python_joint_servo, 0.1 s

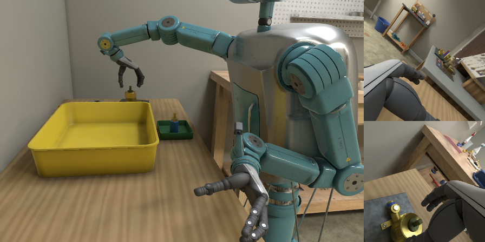R joints -54 139 36 46 116 -109 157, 513 -530 112, 0 0 -100, -97 -25 0, 65, tips 15 7 125, 21 87 126, 4 87 125. L joints -19 -1 -6 144 105 74 -22, 362 399 78, 88 46 -13, 47 -87 17, 96, tips 15 12 123, 21 -106 124, 4 -106 125. Torso joints 168. Base. Camera 522 797 390, -19 -93 -33, -98 18 4
right.servo_j([-0.947, 2.419, 0.621, 0.806, 2.026, -1.896, 2.734])
right.gripper.move(0.065)
right.move_thumb(0.015, 0.007, 0.125)
right.move_index(0.021, 0.087, 0.126)
right.move_middle(0.004, 0.087, 0.125)
left.servo_j([-0.328, -0.010, -0.105, 2.511, 1.834, 1.291, -0.378])
left.gripper.move(0.096)
left.move_thumb(0.015, 0.012, 0.123)
left.move_index(0.021, -0.106, 0.124)
left.move_middle(0.004, -0.106, 0.125)
torso.move(0.168)
base.move(0.000, 0.000, 0.000)

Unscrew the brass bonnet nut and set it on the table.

right.servo_j([-1.012, 2.426, 0.619, 0.788, 2.047, -1.844, 2.744])
right.gripper.move(0.062)
right.move_thumb(0.015, 0.010, 0.125)
right.move_index(0.021, 0.085, 0.126)
right.move_middle(0.004, 0.085, 0.125)
left.servo_j([-0.328, -0.010, -0.104, 2.508, 1.834, 1.290, -0.376])
